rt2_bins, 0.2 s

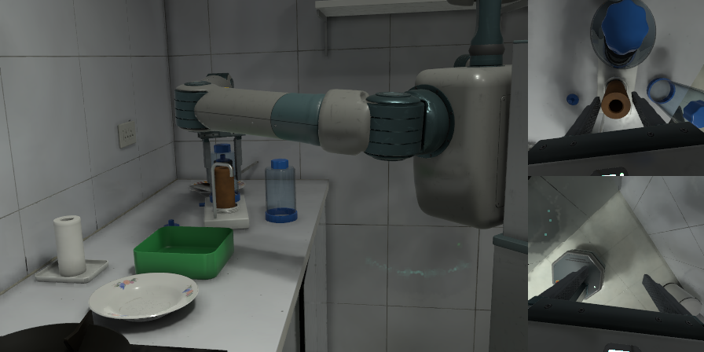R 366 -374 159, 0 0 -100, 0 -100 0, 128. L 728 229 133, -1 0 -100, -26 -97 0, 73. Base. Camera -621 963 459, 82 -53 -21, -55 -84 -4

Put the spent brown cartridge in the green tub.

0 128 128 128 128 128 128 0 128 128 128 128 128 128 109 128 128 128
